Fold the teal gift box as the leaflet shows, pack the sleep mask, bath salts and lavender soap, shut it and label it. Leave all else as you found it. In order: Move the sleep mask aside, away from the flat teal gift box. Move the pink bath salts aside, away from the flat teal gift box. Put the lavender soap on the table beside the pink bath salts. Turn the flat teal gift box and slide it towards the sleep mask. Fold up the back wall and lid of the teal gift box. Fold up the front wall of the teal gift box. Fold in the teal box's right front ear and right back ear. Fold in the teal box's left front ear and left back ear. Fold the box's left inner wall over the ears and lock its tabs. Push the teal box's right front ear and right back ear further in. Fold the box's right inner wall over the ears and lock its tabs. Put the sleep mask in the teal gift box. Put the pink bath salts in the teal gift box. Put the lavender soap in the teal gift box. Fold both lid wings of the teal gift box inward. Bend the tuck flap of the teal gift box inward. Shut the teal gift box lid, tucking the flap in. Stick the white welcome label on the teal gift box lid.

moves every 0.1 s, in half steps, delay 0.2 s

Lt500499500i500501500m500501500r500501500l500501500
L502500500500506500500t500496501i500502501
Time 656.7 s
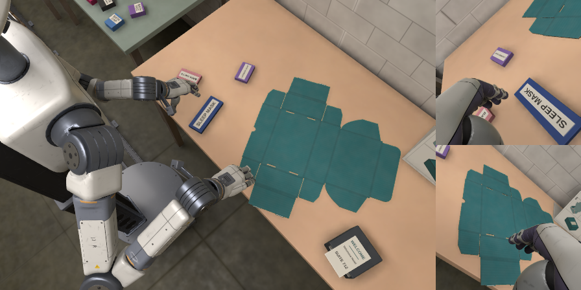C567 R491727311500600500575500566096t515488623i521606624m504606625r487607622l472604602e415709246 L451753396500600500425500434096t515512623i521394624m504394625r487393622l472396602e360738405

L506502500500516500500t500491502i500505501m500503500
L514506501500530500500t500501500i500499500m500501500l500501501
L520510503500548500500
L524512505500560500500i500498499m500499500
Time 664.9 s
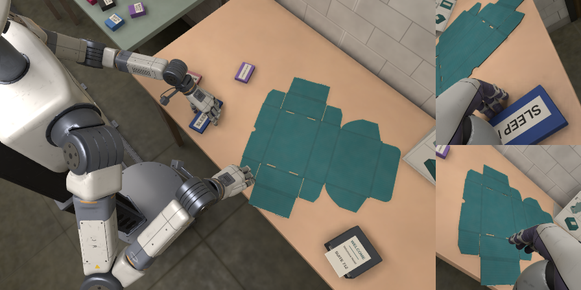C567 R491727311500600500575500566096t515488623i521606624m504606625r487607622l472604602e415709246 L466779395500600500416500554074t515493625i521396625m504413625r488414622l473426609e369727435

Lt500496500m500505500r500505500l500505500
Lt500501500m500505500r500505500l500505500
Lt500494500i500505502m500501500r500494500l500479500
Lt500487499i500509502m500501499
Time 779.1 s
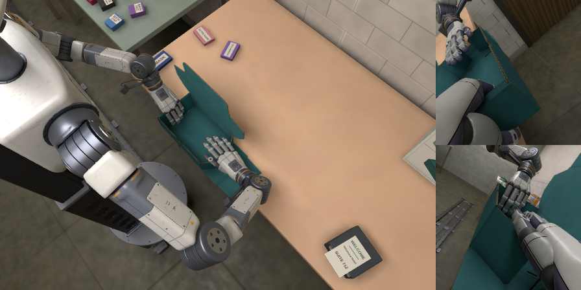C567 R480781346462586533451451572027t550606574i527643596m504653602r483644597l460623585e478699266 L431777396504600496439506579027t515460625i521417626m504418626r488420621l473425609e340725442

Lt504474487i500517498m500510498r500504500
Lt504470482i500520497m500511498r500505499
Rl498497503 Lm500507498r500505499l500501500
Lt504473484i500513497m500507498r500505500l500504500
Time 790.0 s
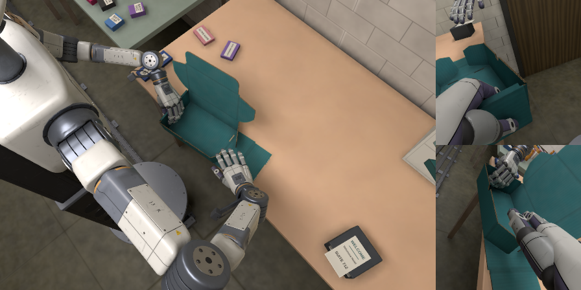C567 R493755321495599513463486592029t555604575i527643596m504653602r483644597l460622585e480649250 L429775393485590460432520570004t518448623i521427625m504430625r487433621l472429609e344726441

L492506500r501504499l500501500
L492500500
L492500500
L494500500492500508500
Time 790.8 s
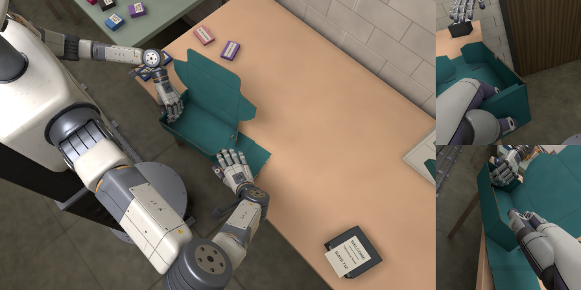C567 R493755321495599513463486592029t555604575i527643596m504653602r483644597l460622585e480649250 L429773393479588458432518571002t518446622i520427625m504430625r488434621l472432609e345725442

L501506510498516504500
L501508510498518506500
L500508508498518506500
L500506506498516506500
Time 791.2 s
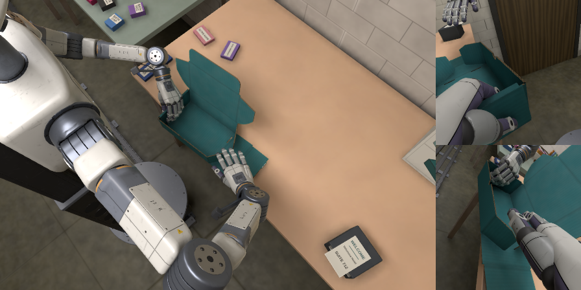C567 R493755321495599513463486592029t555604575i527643596m504653602r483644597l460622585e480649250 L429773395476588459438519576002t518446622i520427625m504430625r488434621l473431609e348725443

L498508506500514506500
L498508504500510506500
hold
L498506500498504506500
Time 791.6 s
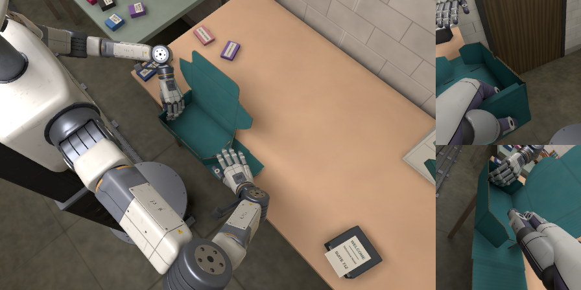C567 R493755321495599513463486592029t555604575i527643596m504653602r483644597l460622585e480649250 L429774397472588462446518582002t518446622i520427625m504430625r488434621l473431609e352724444

hold
hold
hold
L498510498t501474485i500517496m500508498r500503499l500501500
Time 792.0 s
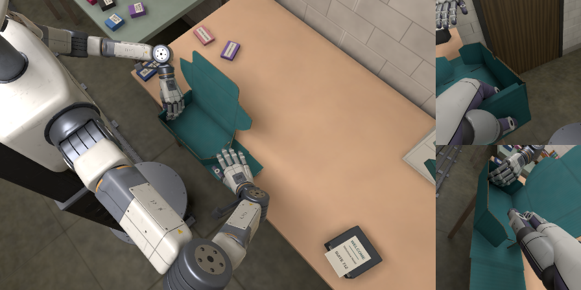C567 R493755321495599513463486592029t555604575i527643596m504653602r483644597l460622585e480649250 L429773397472588462446519582002t518446622i520427625m504430625r488434621l473431609e353724444

L498512498t501478488i500515497m500507498r500502500
L500516500t500480490i500513497m501506498
L500520500t500482491m501505498l500499500
L500526500t500483492i500512498r500501500
L500528500t499484493r500500499
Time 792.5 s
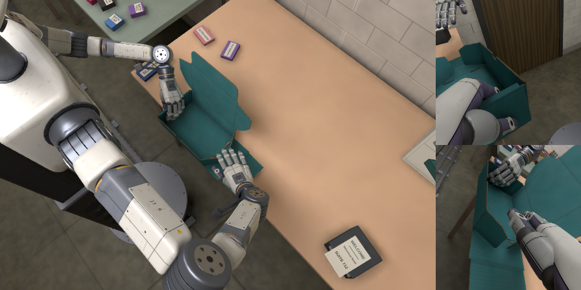C567 R493755321495599513463486592029t555604575i527643596m504653602r483644597l460622585e480649250 L429774397472588462446519582003t518446623i520427625m504430625r488434622l472432609e353724444

L500532502t499485493i500511498m500504499
L498534502i500510498r500501500
L498536504r500501500
L498538504t499486493
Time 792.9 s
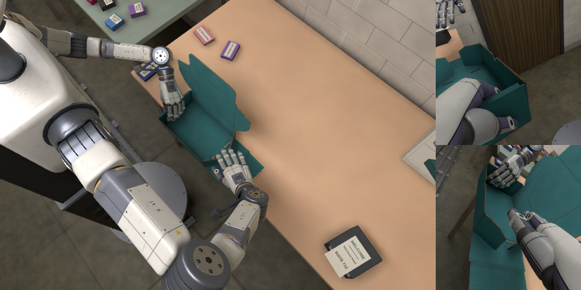C567 R493755321495599513463486592029t555604575i527643596m504653602r483644597l460622585e480649250 L429775396475590463448519583003t518447623i520427626m504430625r487433621l472431609e353724443

hold
Lt498487494
Li500510498
hold
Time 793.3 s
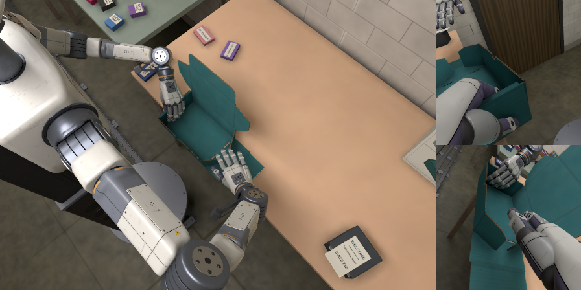C567 R492755321495599513463486592029t555604575i527643596m504653602r483644597l460622585e480649250 L429776397476590464448520583003t520446623i521426626m504430625r487434621l472431609e353724443

Lm500503499
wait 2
L498532502t498484492i500511497m500504498r500501500
L498528502t498483492i500512498
L498520502l500501500
L498512502495500518500
L498506502m500505499
L498504504495502514500i500512497l501500500
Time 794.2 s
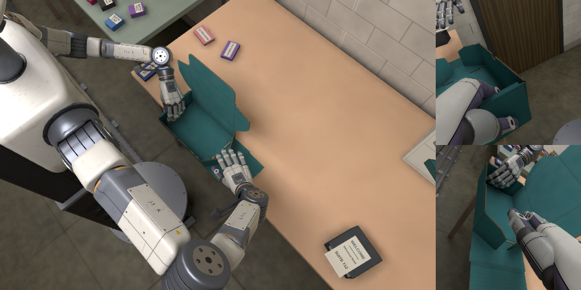C567 R493755321495599513463486592029t555604575i527643596m504653602r483644597l460622585e480649250 L429776397475590464448519583003t519446623i521426626m504430625r487434621l472431609e353724443

L498504504495506514500
L498506504495508512500
L498510502497508510500
L496514500496508508500
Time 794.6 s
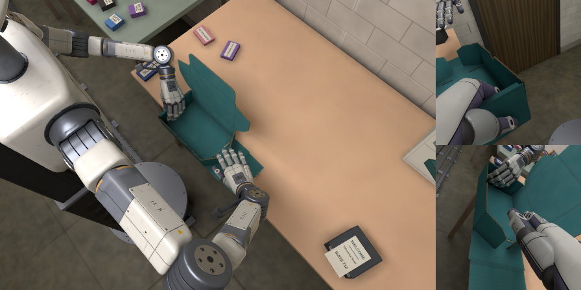C567 R493755321495599513463486592029t555604575i527643596m504653602r483644597l460622585e480649250 L429775397472589464449518584003t519445622i521425626m504429625r487433621l473432609e354724444

L496520500
L496524500
L496524500
L498524502
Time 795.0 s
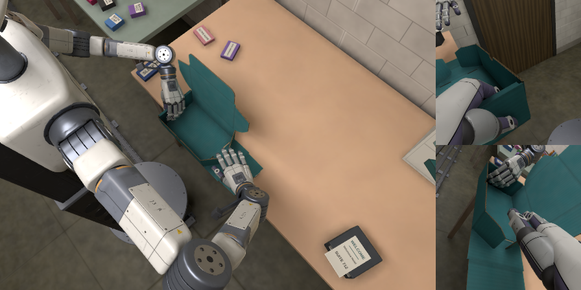C567 R493755321495599513463486592029t555604575i527643596m504653602r483644597l460622585e480649250 L429775397472589464452519585003t519445622i521425626m504429625r487433621l473432609e355724444

L498524502
L498522502
R504502502
hold
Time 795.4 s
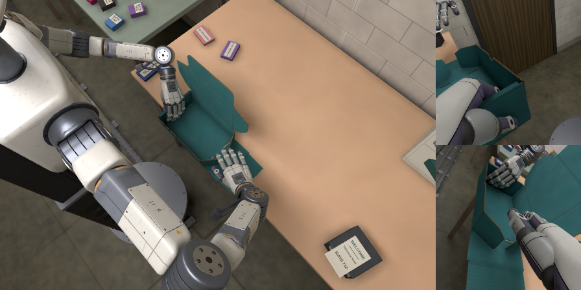C567 R493755321495599513463486592029t555604575i527643596m504653602r483644597l460622585e480649250 L429776397474590465452520586003t519445622i521425625m504429625r487434621l473432609e355724444

hold
Rt504499501i500499503
Rt519481511i498491510m500494506r500498503
Rt521453530i496478520m500480516r501491510l502497504
Rt499426543i495469522m500469518r503481516l506492509
Rt456411539i497477515m499469515r504470519l509486514
Rt445430520i498483508m499477508r503479512l509486512
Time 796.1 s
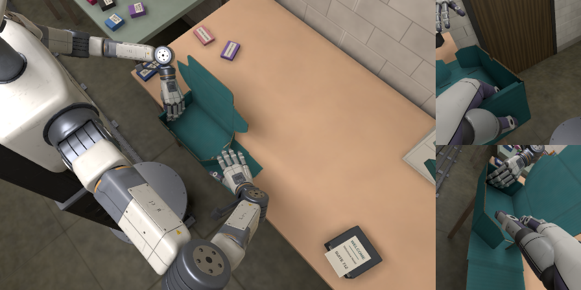C567 R493755321495599513463486592039t573585587i525634608m504645610r483641601l460622586e480649250 L429776397474590465452520586003t519445622i521425625m504430625r487434621l473432609e355724444

Rt459461504m500484504r502483507
Rt483482497
Rt492493498
Rt494497499m500499500l501499501
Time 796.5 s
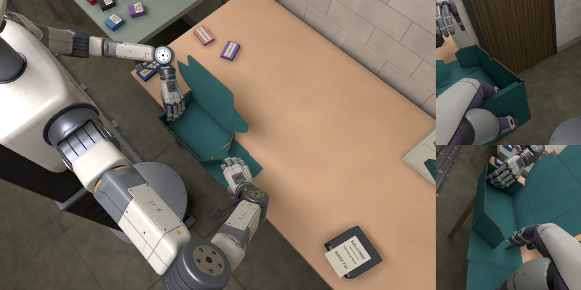C567 R493755321495599513463486592096t525495625i521607624m504610625r487612620l471606601e480649250 L429776397474590465452520586003t519445622i521425625m504430625r487434621l473432609e355724444

Rl501498501
R504504506500504504500t497511501i500483501m500488500r500487500l501491505
R505506512501512510500
R505510522501524520500t500514501i500486501m500489500r500488500
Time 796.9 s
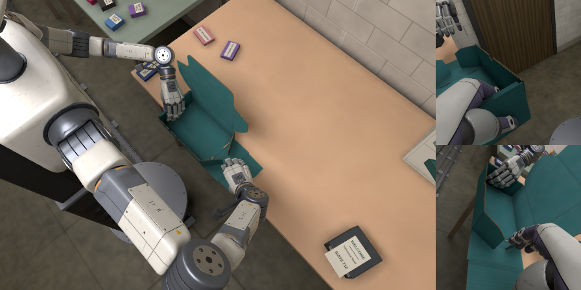C567 R493755321495599513463486592096t516488623i521606624m504606625r487607621l472604602e480649250 L429776397474590465452520586003t519445622i521425625m504430625r487434621l473432609e355724444

R504514532502538532500t500512500i500494500m500488500r500488500l500491503
R504518542502548542500t500511500i500494500m500488500r500488500l500490503
R505520546503554546500t500504500m500495500r500495500l500491502
R505522548505558548500t500503500i500497500m500496500r500497500
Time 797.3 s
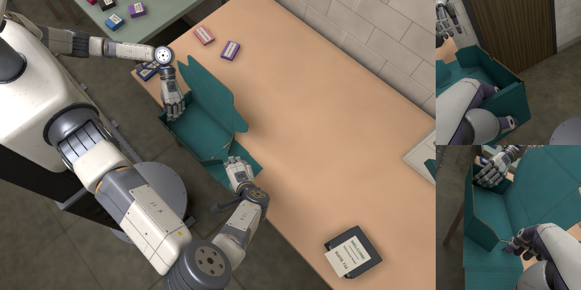C567 R492756325485598515480482596070t515504625i521587626m504591626r487591622l472594607e480653250 L429776397474590465452520586003t519445622i521425625m504429625r487434621l473432609e355724444

R503524546505558548500t500501500m500499500r500498500l500498500
R501524546503558548500t500506500i500497500m500498500
R503524546503558550500t500501500i500499500
R501524544503556546500t500505500i500497500m500497500
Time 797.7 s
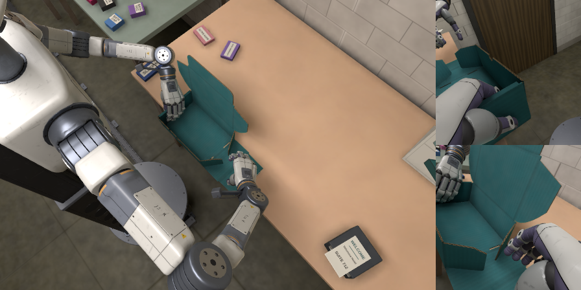C567 R491760335461587530528480594057t515510625i521582625m504583626r488583621l472585609e480666250 L429776397474590465452520586003t519445622i521425625m504430625r487434621l473432609e355724444

R498528542500552540500t500499500i500501500m500499500
R494536538498544530500
R490546535491532515500
R482546533488518501500
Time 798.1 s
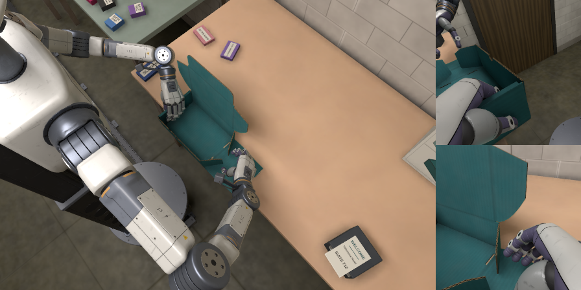C567 R490764343451574546561492579052t515514625i521580625m504581626r488582621l472585609e479672251 L429776397474590465452520586003t519445622i521425625m504430625r487434621l473432609e355724444

R474538536486508493500
R468526540487502489500
R467514544489500489500
R467506544489500491500
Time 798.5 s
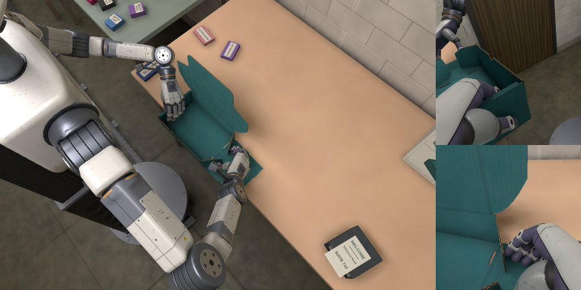C567 R487772349455575548573500568055t515512625i521582625m504582626r488582621l472585609e476681252 L429776397474590465452520586003t519445622i521425625m504430625r487434621l473432609e355724444

R468500540490500493500
R474500532492500492500
R481502525494498494500
R491502515
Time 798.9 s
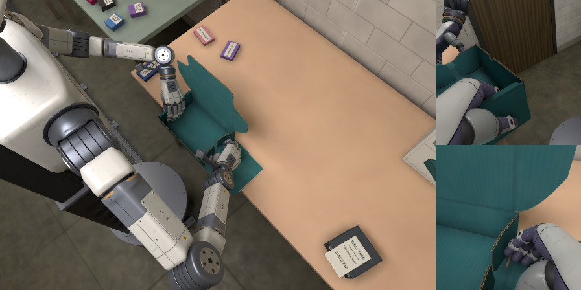C567 R480773357461582542573500568055t514511625i521582625m504582626r488582621l472585609e475687254 L429776397474590465452520586003t519445622i521425625m504430625r487434621l473432609e355724444

hold
Ri501500500
hold
Rt502500499
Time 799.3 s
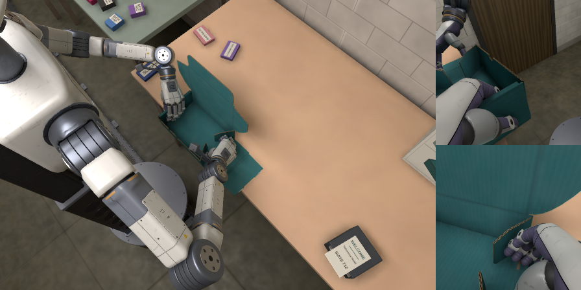C567 R477773360463584540573500569055t514512625i521582625m504582626r488582621l472585609e475689255 L429776397474590465452520586003t519445622i521425625m504430625r487434621l473432609e355724444

R504502504t502494499i501506500m500506499r500506500l500505500
R502502506498502498500t502480500i501521500m500518500r500515500l501511497
R500502508t502474499i501528497m500522500r500519500l501514495
R494502508496500498500t502475495i500523494m500516500l500510495
R495502512496500496500t502481493i500513494r500508500
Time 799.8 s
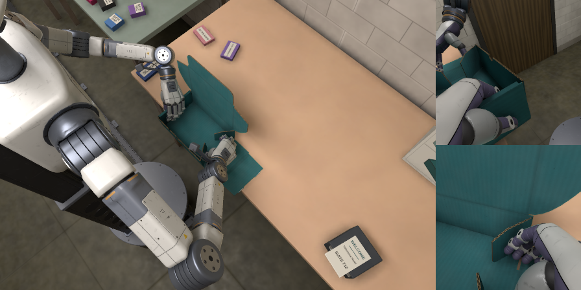C567 R477773360463584540573500569069t515505625i522590626m504589625r487589622l472591608e474689255 L429776397474590465452520586003t519445622i521425625m504430625r487434621l473432609e355724444

R491500515494500494500t501487494i499506497r500505500l499506497
R489502515494500494500t501494497i500501500
R491502515494500496500t501499499i500496502
R491502513496500498500t501502501i500492503
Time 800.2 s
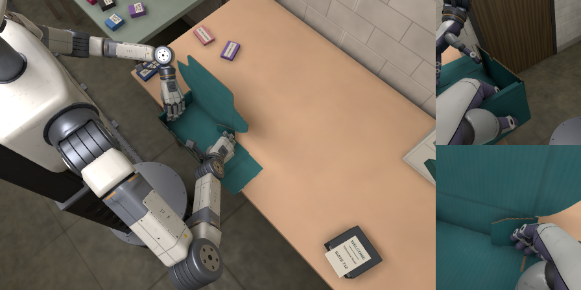C567 R475773362466586538573499568096t516481620i521611621m504605625r487605622l473599605e474691255 L429776397474590465452520586003t519445622i521425625m504430625r487434621l473432609e355724444

R495502510496500498500t500504502i500491503
Rt502506503i500492503
Rt500506502i500495502
Rt502505502i500502500
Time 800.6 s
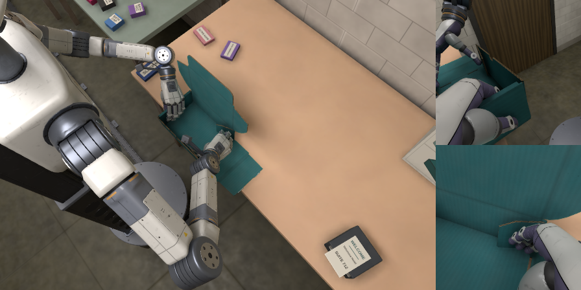C567 R473773364468588535573500568096t516484621i521603624m504605625r487606622l472604603e474693257 L429776397474590465453520586003t519445622i521425625m504430625r487434621l473432609e355724444

Rt504503501i500505499
Rt504502501i500505499
Rt502501499
Ri500502499
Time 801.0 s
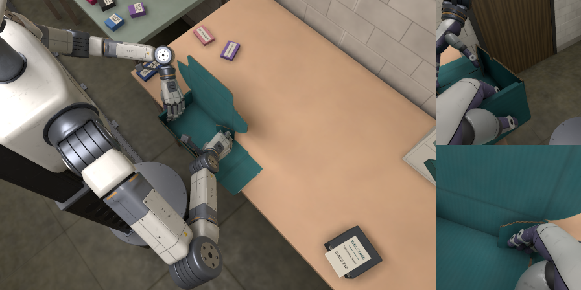C567 R473773364468588534573500568096t518492624i521603625m504605625r487606622l472604603e474693257 L429776397474590465453520586003t519445622i521425625m504430625r487434621l473432609e355724444

R506502500i501503499
R508502498502500502500
R512504493504500504500t500500501i500503499
R515504489504500504500t500499500
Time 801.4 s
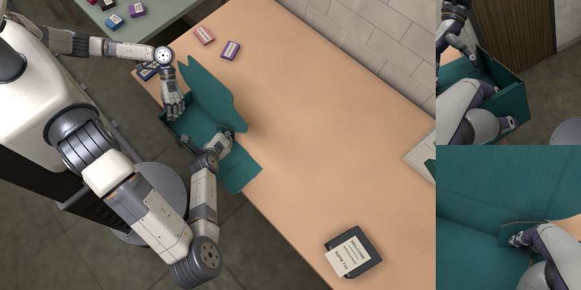C567 R473773364468588534573500568095t519494623i521602625m504605626r487606622l472604603e474693257 L429776397474590465453520586003t519445622i521425625m504430625r487434621l473432609e355724444

R517504487504500506500t501499500i500502499
R517502487504500506500t499499499
R515502487506500506500i500503499
R517504487506500506500
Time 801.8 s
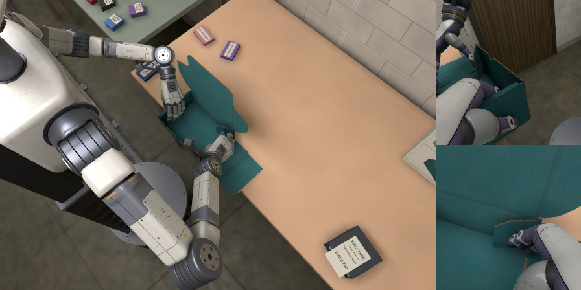C567 R475773361465586537573500568095t520494623i521603625m504605625r487606622l472604603e474691255 L429776397474590465453520586003t519445622i521425625m504430625r487434621l473432609e355724444

R517504487504500506500t499499500i500505498
R517502487504500506500t499499500
R515502489504500506500t499499500i500503499
R515504489506500506500
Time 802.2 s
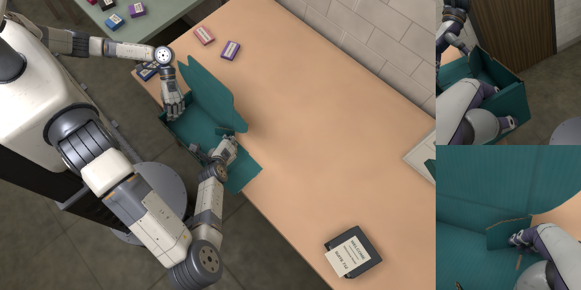C567 R478773359463584540573500568096t518494623i521605625m504605625r487606622l472604603e474689254 L429776397474590465453520586003t519445622i521425625m504430625r487434621l473432609e355724444

R515504489504500506500t499499500i500505498
R515504487504500506500
R515502489504500504500t499497501
R515504489504500504500t499496500i501502499
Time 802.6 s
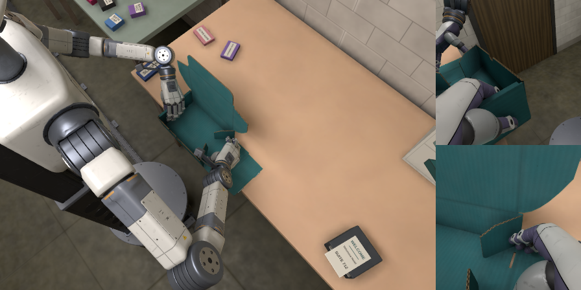C567 R480773357460581543573500568096t517494623i521606624m504605625r487606622l472604603e475687253 L429776397474590465453520586003t519445622i521425625m504430625r487434621l473432609e355724444

R515504489504500504500t499497500i501501500
R515502489504500506500i501500500
R512502491t499499500i500501500
R510502495502500504500
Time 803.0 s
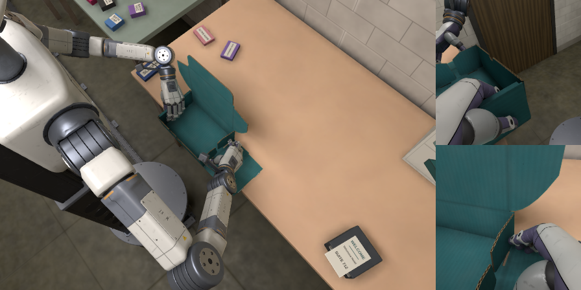C567 R482773354458578546573499569096t516490623i521604625m504605625r487606622l472604603e475685253 L429776397474590465453520586003t519445622i521425625m504430625r487434621l473432609e355724444

R506504500
hold
R504502502500500500500
hold
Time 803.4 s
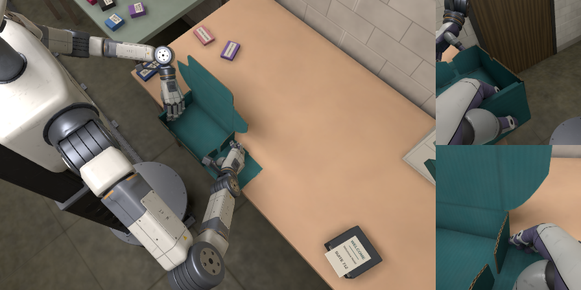C567 R483773353456577547573500569096t515489623i521604625m504605625r487606622l472604603e475684253 L429776397474590465453520586003t519445622i521425625m504430625r487434621l473432609e355724444

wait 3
R502504502
R502504500
hold
hold
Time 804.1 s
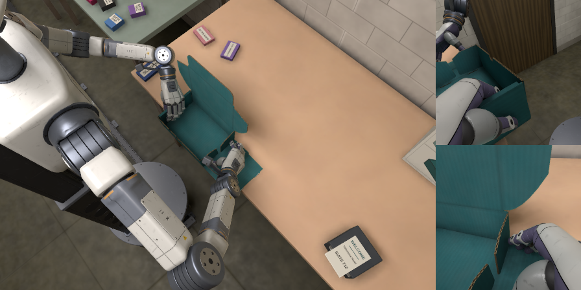C567 R483773353456577547573500569096t515489623i521604625m504605625r487606622l472604603e475684253 L429776397474590465453520586003t519445622i521425625m504430625r487434621l473432609e355724444

hold
R505492488t500506501i500495501m500494500r500494500l500496502
R508482471500500500500t500513501i500488501m500488500r500488500l500491505
R511474445502496494500t500514501m500488500r500488500
R512474429507492488500i500493499m500488500r500489500l500494503e480448463
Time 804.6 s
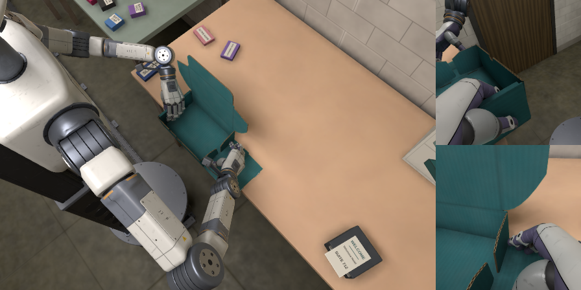C567 R484772351456577547573500568094t515491624i521599626m504601625r487602622l472601604e475684252 L429776397474590465453520586003t519445622i521425625m504430625r487434621l473432609e355724444

R507484415514484473500i500493499m500488500r500488500l501492503e472454462
R503500412522476459500t500503498i500491499m500495500r500490500l501491502e460478464
R497514410527468446500t500508500i500497500m500495500r500495500l500494501
R493524408531464440500t500504500i500496500r500498500l500496500
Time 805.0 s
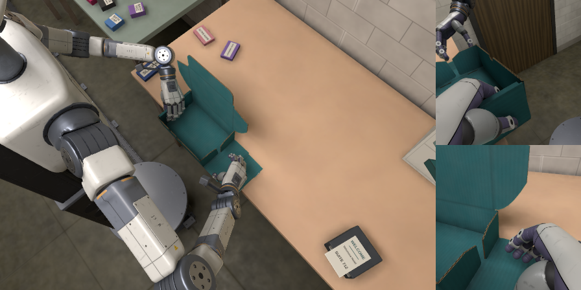C567 R485768337463579549567486573067t515504625i521587626m504585625r487586622l472591609e471675245 L429776397474590465453520586003t519445622i521425625m504430625r487434621l473432609e355724444

R491530408532462438500t500504500
R491532408532462438500t500500499i500499500
R491532408530462438500t500506500i500498500m500498500
R491532410530462438500t500501500i500499500m500499500
